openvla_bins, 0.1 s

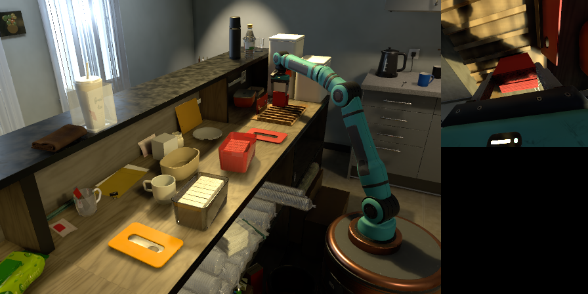R 384 -352 2262, 2 91 42, -88 -18 43, 82. Base. Camera 774, -2 -90 -43

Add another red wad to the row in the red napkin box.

123 122 116 128 128 128 188 128 128 128
